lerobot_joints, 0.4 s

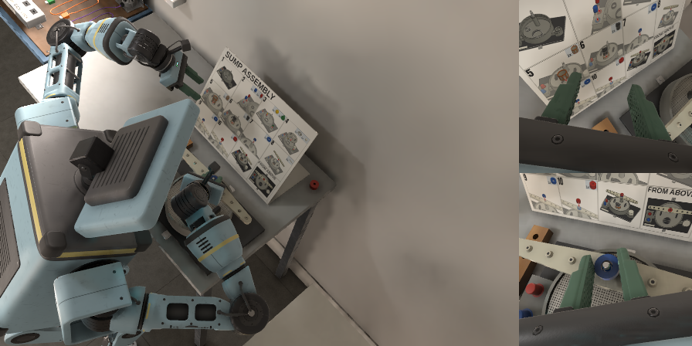R joints 111 26 -73 132 -130 76 58, 442 41 996, 53 57 -63, 74 -68 0, 27. L joints 122 79 -61 129 -90 73 27, 478 301 1089, 64 -31 -70, -44 -90 -1, 53. Torso joints 356. Base. Camera 143 -669 2271, 29 45 -84, 92 -37 12
{"right_j1.pos": 111.3, "right_j2.pos": 26.0, "right_j3.pos": -73.0, "right_j4.pos": 132.3, "right_j5.pos": -130.4, "right_j6.pos": 76.3, "right_j7.pos": 57.6, "right_grip.pos": 24, "left_j1.pos": 122.2, "left_j2.pos": 79.4, "left_j3.pos": -60.5, "left_j4.pos": 129.4, "left_j5.pos": -90.1, "left_j6.pos": 72.9, "left_j7.pos": 27.1, "left_grip.pos": 48, "t1.pos": 355.8, "forward.pos": 0.0, "left.pos": 0.0, "turn_left.pos": 0.0}

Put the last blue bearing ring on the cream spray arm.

{"right_j1.pos": 110.0, "right_j2.pos": 26.2, "right_j3.pos": -73.9, "right_j4.pos": 132.5, "right_j5.pos": -132.2, "right_j6.pos": 75.8, "right_j7.pos": 57.6, "right_grip.pos": 0, "left_j1.pos": 122.2, "left_j2.pos": 79.4, "left_j3.pos": -60.5, "left_j4.pos": 129.4, "left_j5.pos": -90.1, "left_j6.pos": 72.9, "left_j7.pos": 27.1, "left_grip.pos": 48, "t1.pos": 355.8, "forward.pos": -0.1, "left.pos": -0.1, "turn_left.pos": 0.0}
